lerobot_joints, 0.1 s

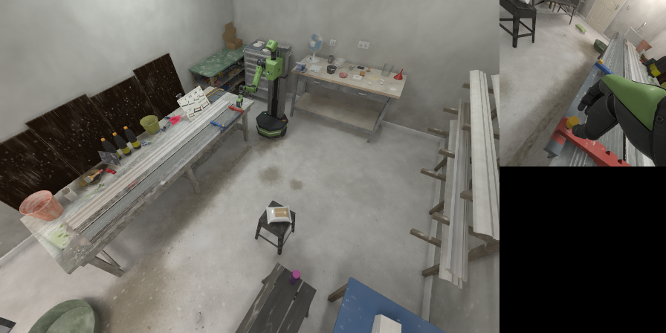R joints 36 -4 89 -88 -5, 647 -121 829, 0 0 -100, 99 10 0, 28, tips 15 25 125, 21 68 125, 3 69 125, -13 69 121. Torso joints 600. Base. Camera 2480 1345 2388, -52 -39 -76, -56 82 -4
{"j1.pos": 36.3, "j2.pos": -3.5, "j3.pos": 88.5, "j4.pos": -87.9, "j5.pos": -4.6, "grip.pos": 29, "thumb_x.pos": 14.9, "thumb_y.pos": 25.1, "thumb_z.pos": 124.9, "index_x.pos": 21.4, "index_y.pos": 68.1, "index_z.pos": 125.3, "middle_x.pos": 3.5, "middle_y.pos": 68.5, "middle_z.pos": 125.4, "ring_x.pos": -12.6, "ring_y.pos": 69.0, "ring_z.pos": 121.3, "t1.pos": 599.6, "forward.pos": 0.0, "left.pos": 0.0, "turn_left.pos": 0.0}

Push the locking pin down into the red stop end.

{"j1.pos": 36.3, "j2.pos": -3.5, "j3.pos": 88.2, "j4.pos": -87.7, "j5.pos": -4.5, "grip.pos": 30, "thumb_x.pos": 14.8, "thumb_y.pos": 25.2, "thumb_z.pos": 124.8, "index_x.pos": 21.3, "index_y.pos": 68.2, "index_z.pos": 125.3, "middle_x.pos": 3.5, "middle_y.pos": 68.6, "middle_z.pos": 125.4, "ring_x.pos": -12.6, "ring_y.pos": 68.2, "ring_z.pos": 121.2, "t1.pos": 599.6, "forward.pos": -0.1, "left.pos": 0.0, "turn_left.pos": 0.0}
